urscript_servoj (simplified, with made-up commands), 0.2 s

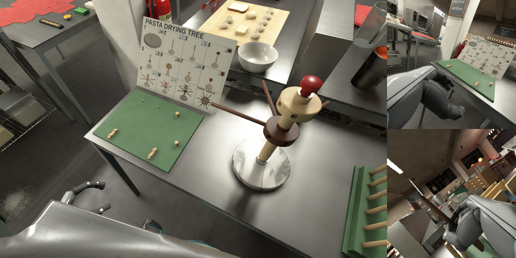R joints -29 31 23 98 2 17 119, 403 -484 191, 86 51 -7, 52 -85 11, 0, tips 18 35 106, 19 56 108, 6 44 65. L joints -43 69 -42 113 89 60 30, 202 324 61, 60 -62 -50, -71 -70 1, 54, tips 15 -12 124, 21 -81 125, 4 -81 125. Torso joints 389. Base. Camera 113 20 635, 56 16 -81, 27 -96 0
right: servoj([-0.4996, 0.5424, 0.4093, 1.7083, 0.0311, 0.2887, 2.0706])
right: rq_move(254)
right: set_thumb([0.018, 0.035, 0.106])
right: set_index([0.019, 0.056, 0.108])
right: set_middle([0.006, 0.044, 0.065])
left: servoj([-0.7452, 1.2081, -0.7309, 1.9664, 1.5574, 1.0431, 0.5289])
left: rq_move(112)
left: set_thumb([0.015, -0.012, 0.124])
left: set_index([0.021, -0.081, 0.125])
left: set_middle([0.004, -0.081, 0.125])
set_torso([0.389])
set_base([0.000, 0.000, 0.0000])

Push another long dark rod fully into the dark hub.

right: servoj([-0.5721, 0.6202, 0.4234, 1.7970, -0.0032, 0.2987, 2.0426])
right: rq_move(255)
right: set_thumb([0.018, 0.041, 0.103])
right: set_index([0.020, 0.049, 0.104])
right: set_middle([0.006, 0.044, 0.063])
left: set_thumb([0.016, -0.012, 0.124])
